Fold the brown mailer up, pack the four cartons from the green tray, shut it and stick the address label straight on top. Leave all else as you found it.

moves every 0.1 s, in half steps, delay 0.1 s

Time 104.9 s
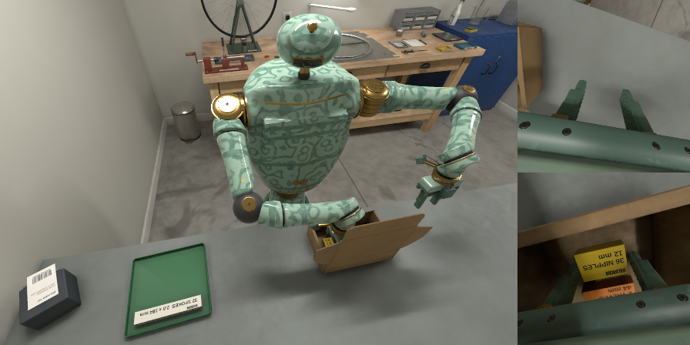C546 R563703354500600500480500598072e490642353 L639674376503600500598497521050e671610440

hold
R503442500
R497390500500500500495
R468380510
R432404518500500500493
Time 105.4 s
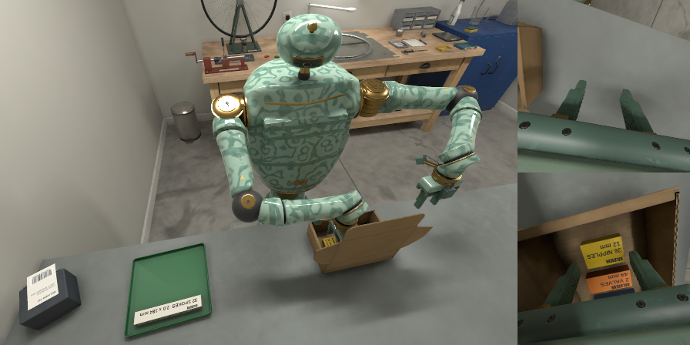C546 R562692354500600500479500598067e489635350 L639674376503600500598497521050e671610439

R397446525
R375480530502500501493
R366500533e374500506
R365502529503500503496e368504519
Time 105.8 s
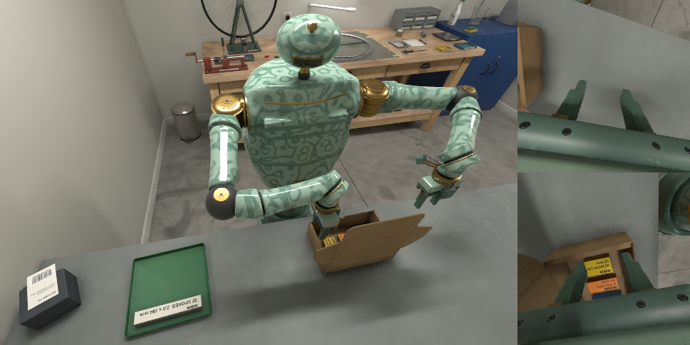C546 R543679358501600499479501598053e471625345 L638674376503600499598497521050e671610440

R364506508e362504532
R367510481e360502547
R372514456502498501500e370502560
R377516438e385500567
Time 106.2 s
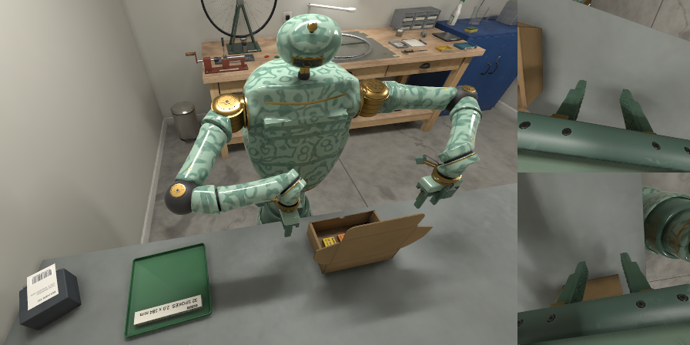C546 R516680359501600500479501598049e443626352 L638674376503600499598498521050e671610440

R381516427500498503500
R383516427500498503500
R383516427
R383516427500498500500
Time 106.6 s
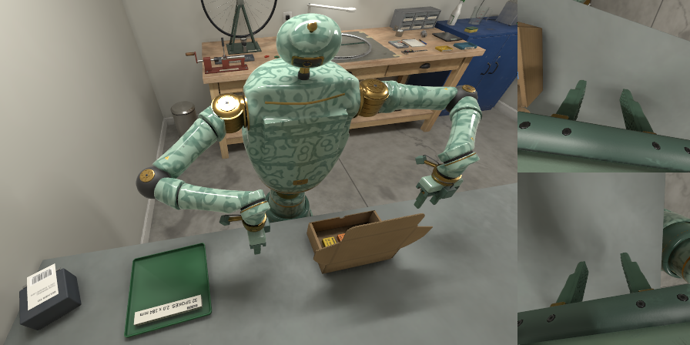C546 R492684345500600500477500597049e421625366 L638674376503600499598497521050e671610440

R383516427500496500500
R383516427
R385516428499498502500
R385514428497498500500
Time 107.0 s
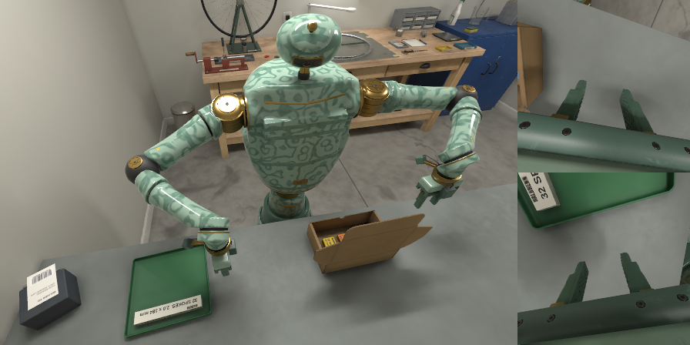C546 R468687329501600501475499597049e412623375 L638674376503600499598497521050e671610440

R385514428497498500500
R388514428499498502500
R401514437499498502500
R421512448
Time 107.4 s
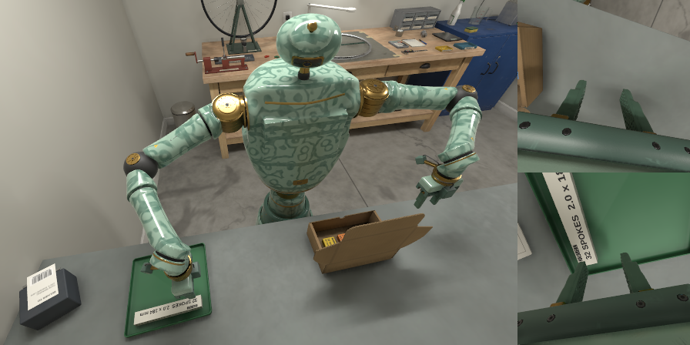C546 R444691314501600501474499597049e411624377 L638674376503600499598497521050e671610440

R440508462499498502500
R458504472
R479502485
R495500493
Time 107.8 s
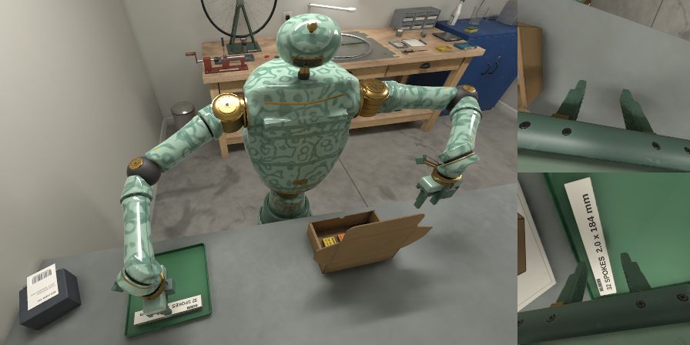C546 R430693305501600501473499596049e413625374 L638674376503600499598497521050e671610440

hold
hold
hold
hold
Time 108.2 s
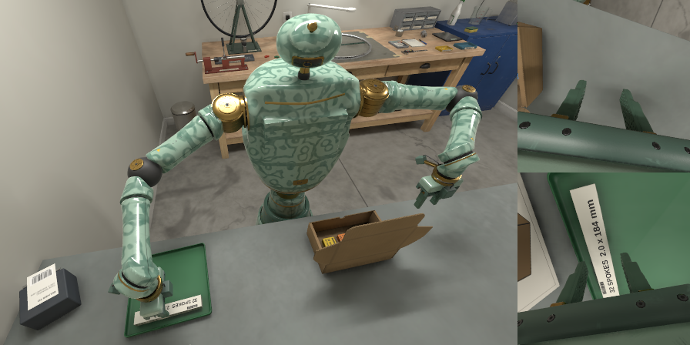C546 R430693304500600501473499596049e414625374 L638674376503600499598497521050e671610439

R500518500
R500536500499502502500
R499540502
R499532502
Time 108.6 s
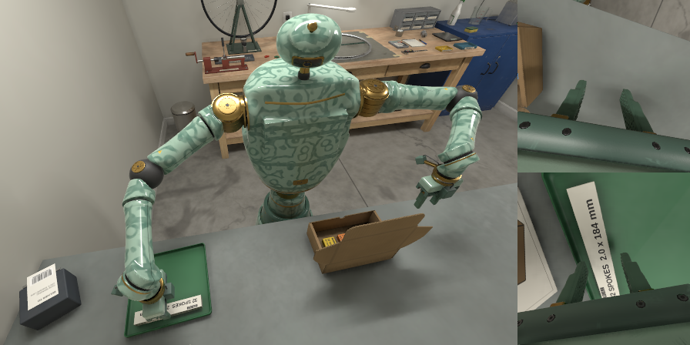C546 R430698304500600500474500596049e415627373 L638674376503600500598497521050e671610439

R500522500
R500516500
R500510500
hold
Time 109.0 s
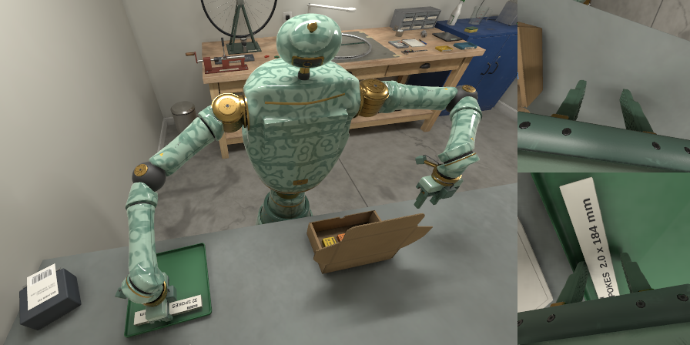C546 R430703304500600500474500596049e416629373 L638674376503600499598497521050e671610439

hold
R499498502500500500479
hold
hold
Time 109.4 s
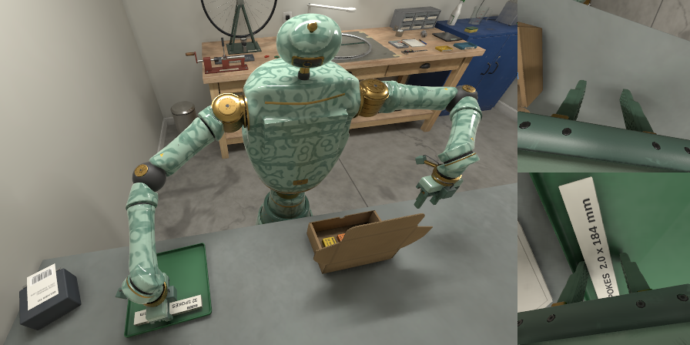C546 R430703304500600500474500596034e416630373 L638674376503600499598497521050e671610439

hold
hold
R500498500500500500494
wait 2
R515450510
R534408521
R569414543
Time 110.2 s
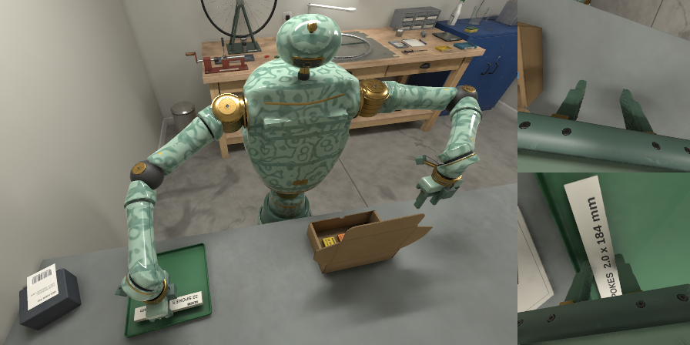C546 R431696305499600500474500596034e415628374 L638674375503600500598497521050e671610440

R600454564501502498500
R617480576
R618486577503502497500
R620488578503502497500e508496488
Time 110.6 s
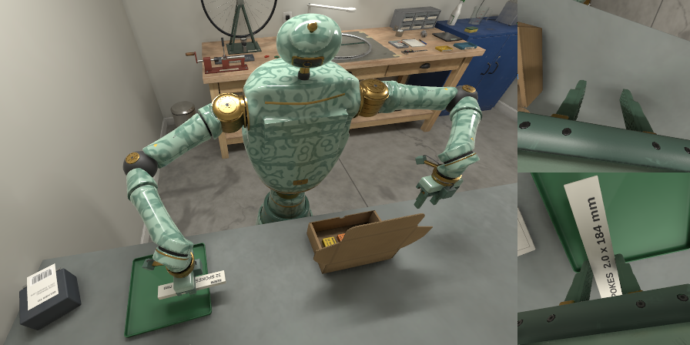C546 R451687318499600499475501597034e410623378 L638674376503600500598497521050e671610439

R620486578501502498500
R620486578503502500500
R623486578503502500500
R621486577
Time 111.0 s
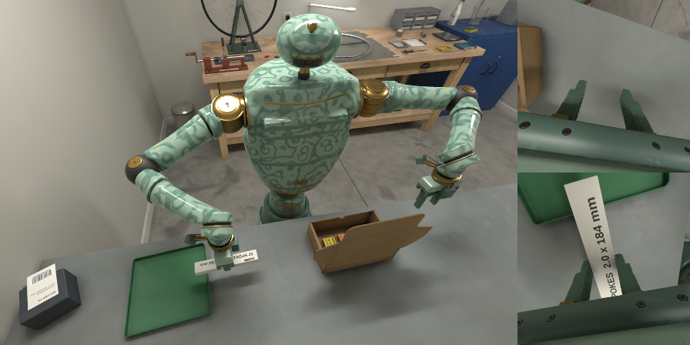C546 R475684334500600500477500597034e413623374 L638674376503600500598497521050e671610439

R620488578501502498500
R620488578
R621486580500502500500
R622486575
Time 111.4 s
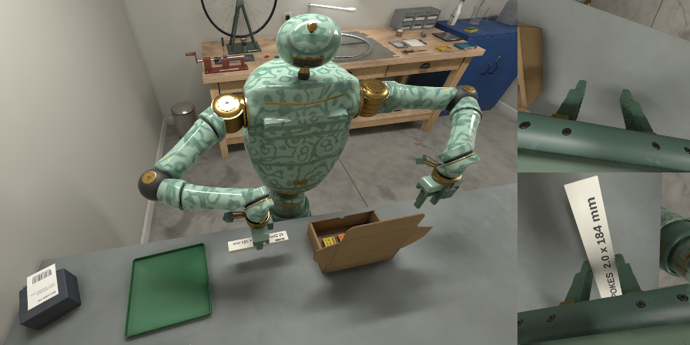C546 R500682350500600500478500598034e425626363 L638674376503600500598497521050e671610439

R623486568501502498500
R630490545
R635494520
R640496499e643502474
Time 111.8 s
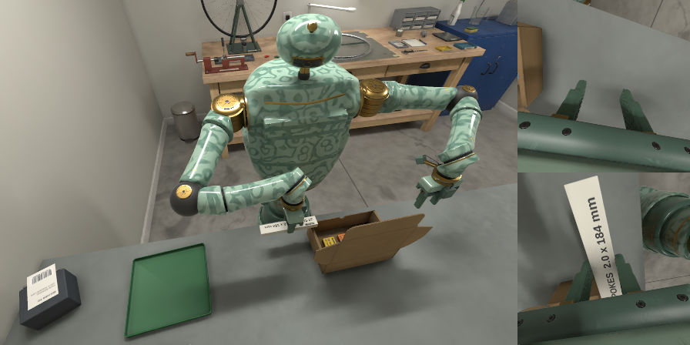C546 R526680362500600500479500598034e450626349 L638674376503600500598497521050e671610439

R641498489e638506489
R641498483e634506503
R636498482e627504514
R619498483e611504521
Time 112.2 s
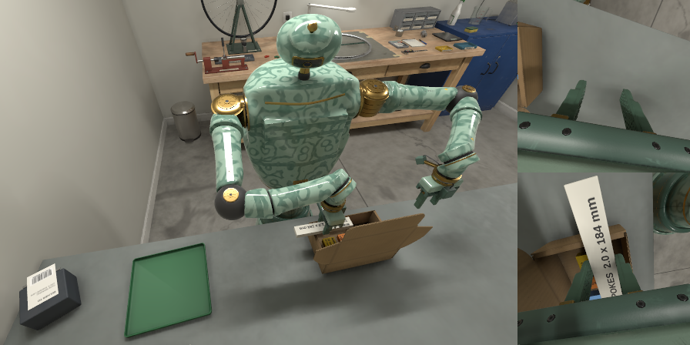C546 R555680360499600501479499598034e480626346 L639674376503600500598497521050e671610439

R598498486e590504524
R574498490e570502523
R553498493e550502519
R529498496498500499500
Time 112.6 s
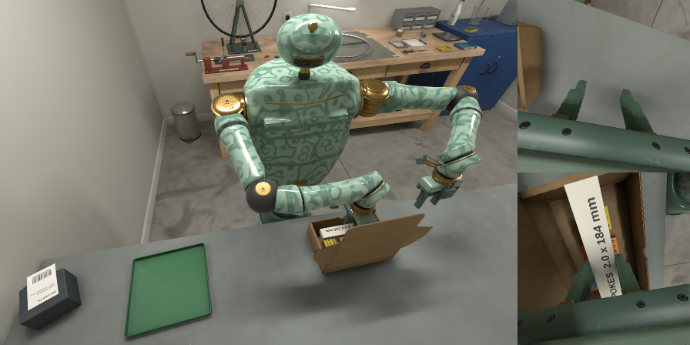C546 R574680358499600501479499598034e500626350 L639674376503600500598497521050e671610439

hold
hold
hold
R498532499
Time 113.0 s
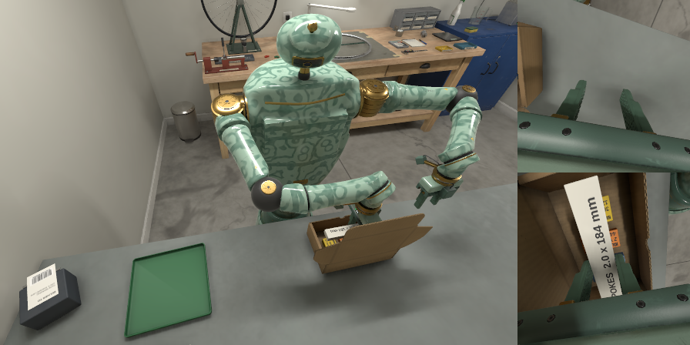C546 R576680357500600500479500598034e503626352 L638674376503600500598497521050e671610439

R498564499500498500500
R497572500
R497558500
R499542502
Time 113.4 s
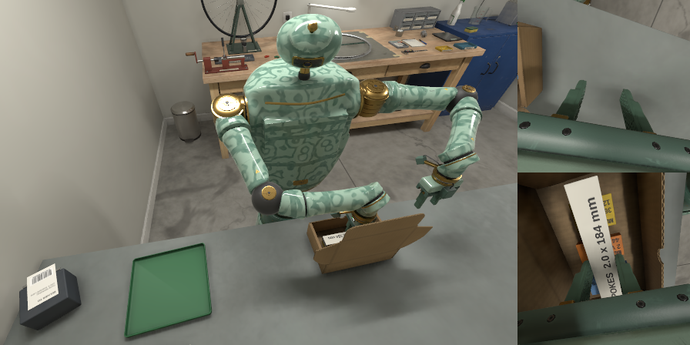C546 R576691357500600501478499598034e503633354 L639674376503600500598497521050e671610440

R499530502500500500511
R499518502
hold
hold
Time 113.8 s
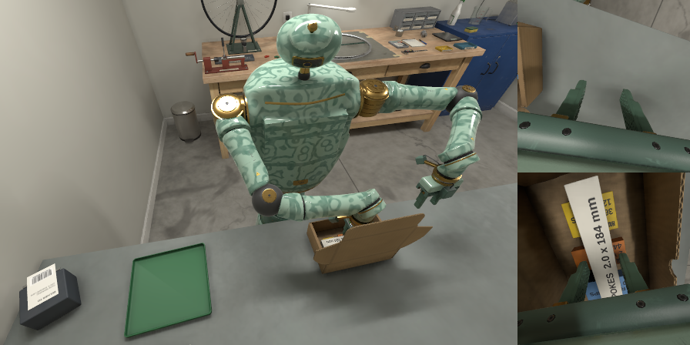C546 R576697357500600501478499598045e503637356 L639674376503600499598497521050e671610440

hold
hold
R500468500 L503490497499524502500
R500436500 L506480492496548505500
R496420499498502499500 L508474491498558506500
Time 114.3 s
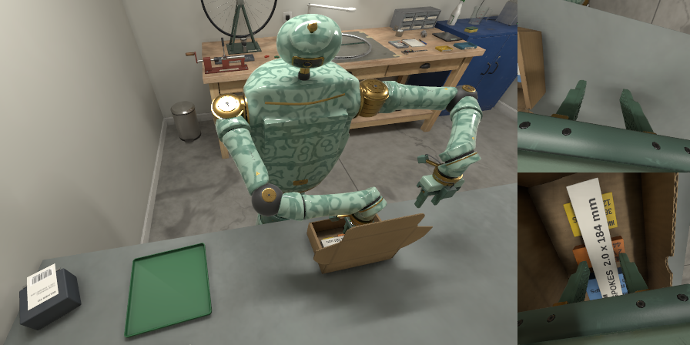C546 R576693357500600500478500598045e503636355 L639672375502600499600498509050e671610440

R490424499500506497500 L509474492498558506500
R479428500503512497500 L508474491498558506500
R469432500504518495503 L508474491496556505500
R459436499504524493500 L506476492496558505500
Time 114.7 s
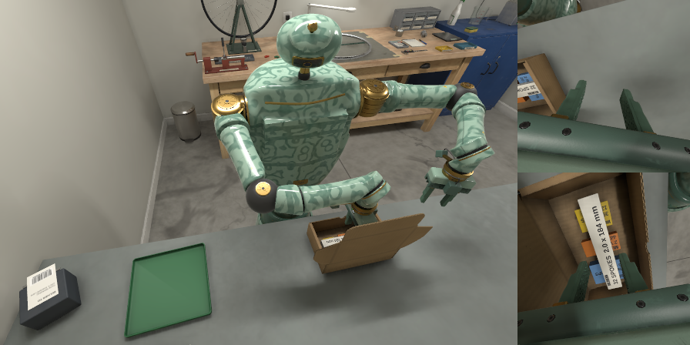C546 R573677357502600501484500599045e500626350 L641667373496600497595503468050e671609442

R453440500504526493500e439468477 L506476492498558506500
R448444500505528491500 L506474492498558506500
R448446500505530491500 L508474494496558507500
R448446500505530491500 L508474494495558506500
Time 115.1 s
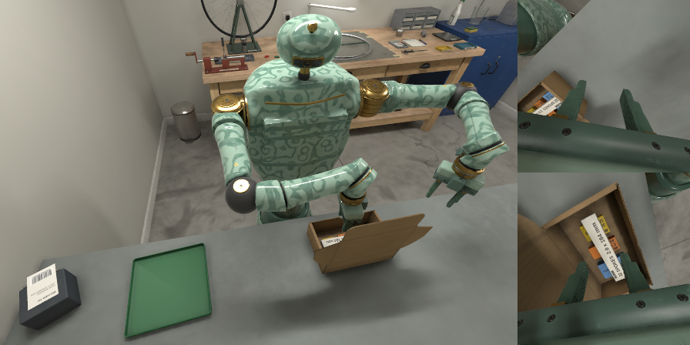C546 R563665357509600502503498600048e488619345 L642662371490599497573505432050e671609442

R452450501504526493503 L508478494496554505500
R469468500504518495500 L504486495499534502500
R487488500
L500498500500502500500
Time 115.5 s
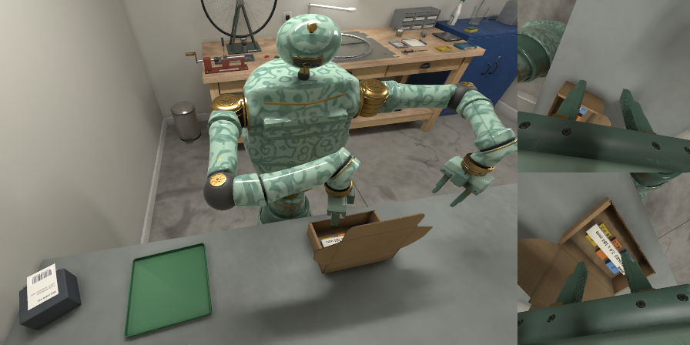C546 R555657357514599502519495598051e476612343 L644658370487599498548505413050e671608441

hold
hold
hold
L500500500
B495496501
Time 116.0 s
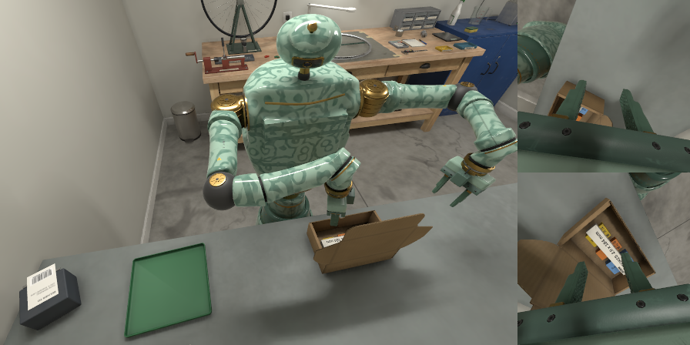C546 R555657357514599503519495598051e475612343 L644658370487599498548505412050e671608441

B487489502
B478481504
B471474505
B465469506
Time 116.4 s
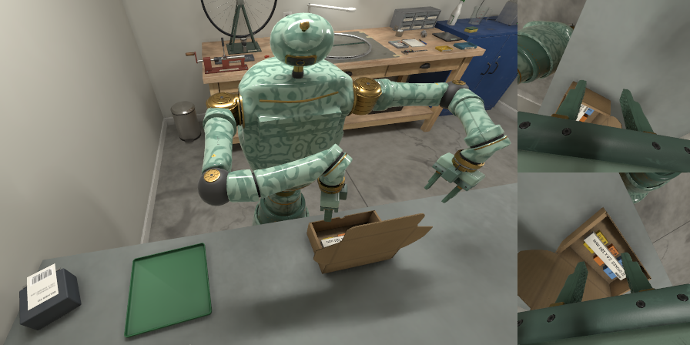C546 R549657362514599503518495598051e471612347 L638658376486599498549505413050e666608446

B461466507
B459465507
B460466507
B464468507
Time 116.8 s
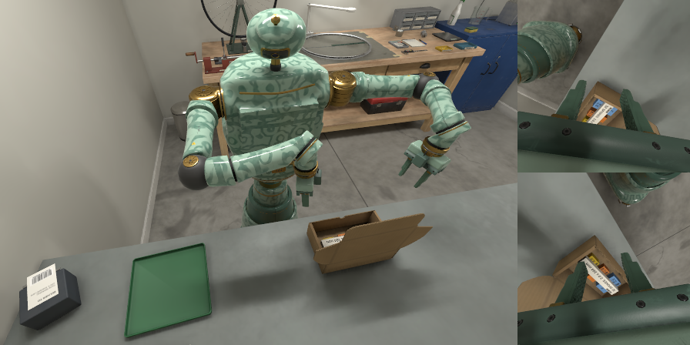C546 R534657377514599503516495599051e457612359 L622658392487599498550505414050e650608462

B470473506
B477480504
B486488502
hold
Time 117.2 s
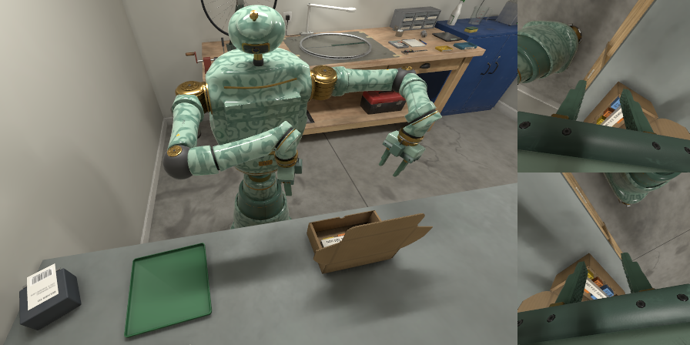C546 R523657387514599503515495599051e445612369 L611658404487599497552505415050e636608475

hold
hold
hold
hold
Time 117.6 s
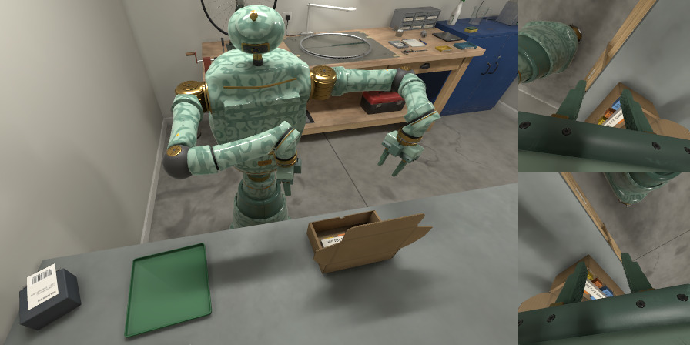C546 R523657387514599503515495599051e444612370 L611658404487599498552505415050e635608476

R503494463496492489500 L506488463496508499497
R508492423493484478497 L512480424493516499500
R508490401492480472500 L514476404493520499500
R506488403491480471500 L512476405490520499500
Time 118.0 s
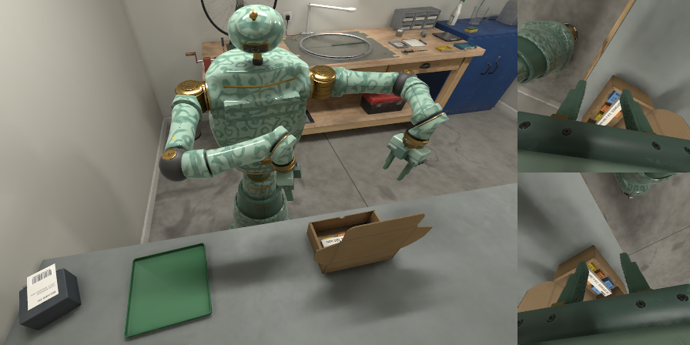C546 R524656377523597502507496600048e440615370 L613656394486599496545502411050e635609469

R508486407491480471500e477550509 L512474408488522498500
R510486408491480471500e487548510 L514474409488522498497
R511486407491480471500e495542509 L514474407490520499500
R509488406489480472497 L514476407491518498500
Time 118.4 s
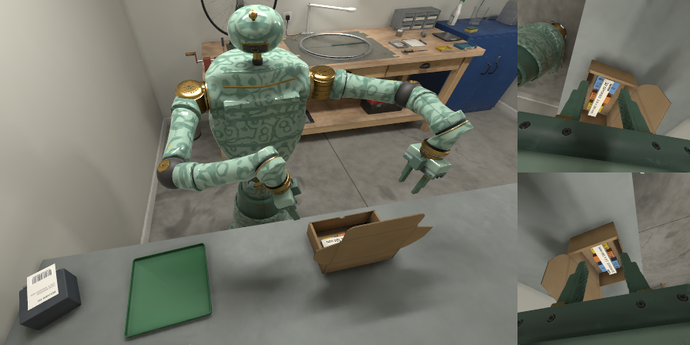C546 R526653357542591502491502600048e435625372 L616651374485599491531496405044e632611452

R512490408491482474500 L514478407491518498500
R516494411493486478500 L514486409491516498500
R518500423493492486500 L512498421493510499500
R519508437495496493500 L510508435
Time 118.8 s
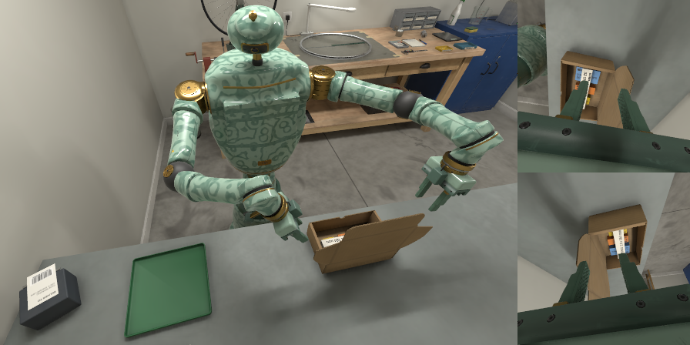C546 R529651338556583504480509598045e439630373 L618647355484598488520491402044e625611434

R518508455 L507510451497502497500
R513506469 L506508465
R507502485 L503504481
R502500494
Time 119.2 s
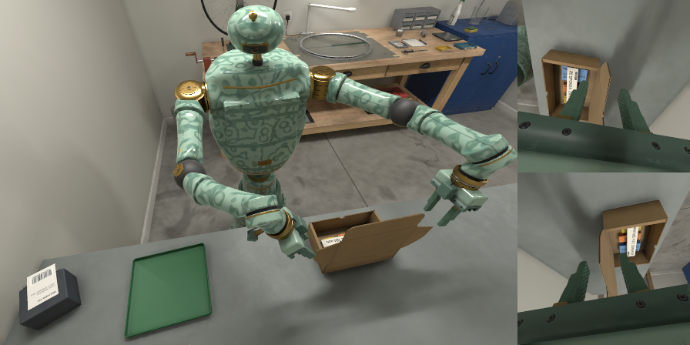C546 R532653329558582504479510597045e447628373 L620649346485598487518490402044e618611423

hold
hold
hold
hold
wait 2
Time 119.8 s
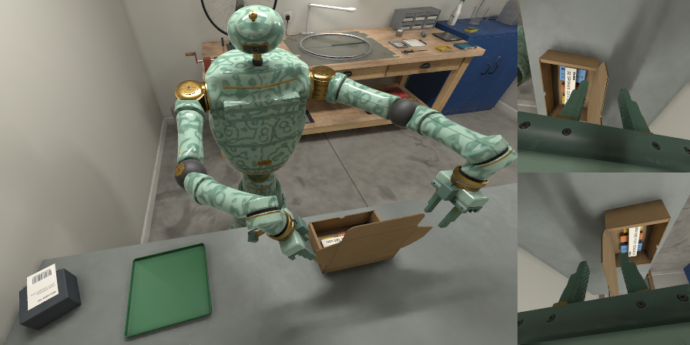C546 R533653329558582503479511597045e447628373 L620649345485598487518489402044e617611423

L499498502
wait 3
R516516500500500500497 L498520496500498500497
R530532499500500500493 L495542490
R533538499 L493550489
R524532499 L495540493500500500494
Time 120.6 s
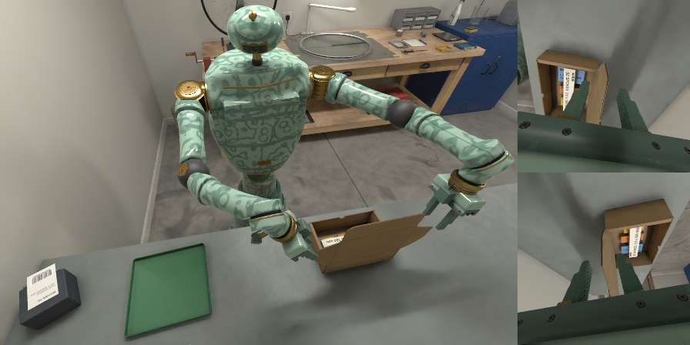C546 R536656329558582504479510597038e451628374 L619653344485598487519489402041e617613422

R516524503 L494528498
R510518503 L496518499
L497510500
hold
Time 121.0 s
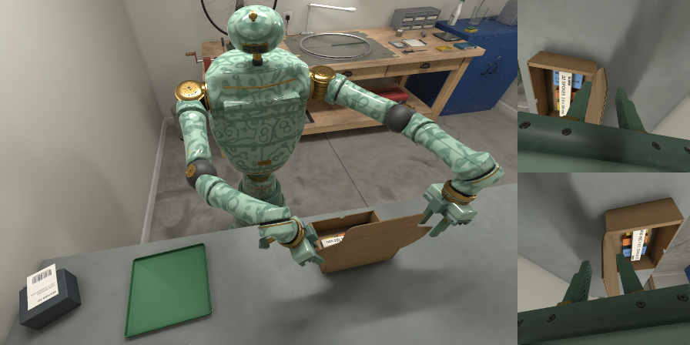C546 R540662329558582504479510597038e455630375 L618660343485598487519490402035e616616421

R500498500
R499498502500500500463 L499498502500500500464
hold
hold
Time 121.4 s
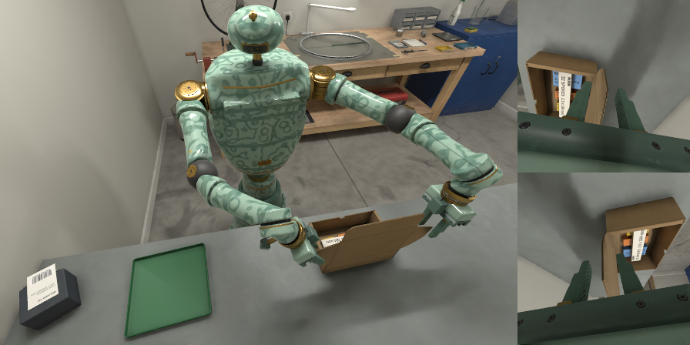C546 R540662329558582503479510597026e455630375 L618661343485598487519490402034e616617421

R500500500
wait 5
R500500503
hold
hold
R499500517500520497500 L497498516499478502500
